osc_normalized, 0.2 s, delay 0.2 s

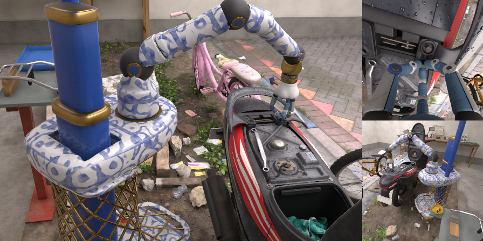R 507 -330 51, -1 0 -100, 57 -82 -1, 8, tips 0 -11 146, 10 6 145, -10 6 145. Base. Camera -696 -799 705, 68 55 -49, 64 -77 3

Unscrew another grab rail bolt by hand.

[0.000, -0.001, 0.001, -0.001, -0.004, 0.714, 1.00, 0.000, 0.000, 0.000, 0.000, 0.000, 0.000, 0.000, 0.000, 0.000, 0.000, 0.000, 0.000]
